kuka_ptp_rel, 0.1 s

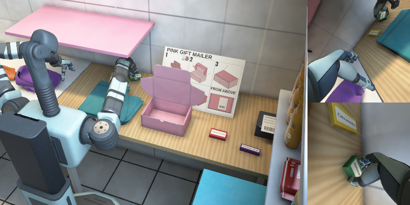R joints 102 -12 29 34 25 -20 -58, 733 -35 815, 23 -31 -92, 79 61 -1, 44, tips 13 12 104, 18 69 105, 3 69 105, -11 65 101. L joints 153 48 44 124 59 0 -21, 475 241 940, 0 0 -100, -100 0 0, 81, tips 13 10 103, 18 -89 104, 3 -89 105, -11 -90 102. Torso joints 598. Base. Camera -631 -724 1920, 70 29 -65, 37 -93 -3

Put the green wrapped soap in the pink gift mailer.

R: PTP_REL {A1 0.38, A2 0.47, A3 0.32, A4 0.88, A5 -0.52, A6 2.42, A7 0.45}
R: GRIP(29.7)
L: PTP_REL {A1 -2.41, A2 2.32, A3 -0.87, A4 -0.04, A5 -4.24, A6 2.68, A7 -5.20}
L: GRIP(79.3)
L: SET_thumb({thumb_x 0.0, thumb_y -3.0, thumb_z 0.0})
L: SET_index({index_x 0.0, index_y 3.0, index_z 0.0})
L: SET_middle({middle_x 0.0, middle_y 4.0, middle_z 0.0})
L: SET_ring({ring_x 0.0, ring_y 4.0, ring_z 0.0})
